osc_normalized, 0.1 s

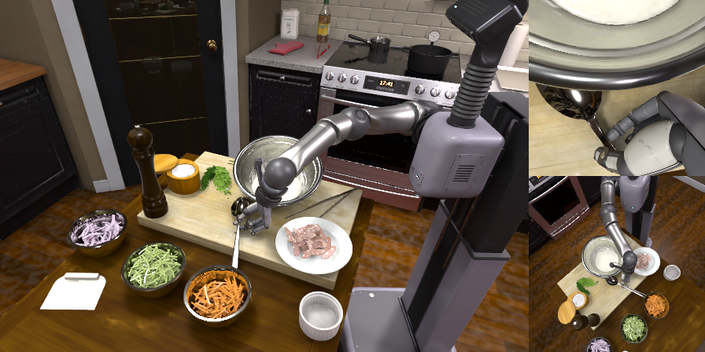R 624 164 970, 84 8 -53, -52 -10 -85, 2, tips 13 28 104, 13 50 105, 5 37 62, -8 34 55. Camera 555 830 1613, 1 -81 -59, -100 -2 1

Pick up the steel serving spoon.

[0.000, 0.000, 0.000, 0.000, 0.000, 0.000, 0.98, 0.001, -0.004, 0.007, 0.000, 0.002, 0.006, 0.000, 0.000, 0.000, 0.000, 0.000, 0.000]
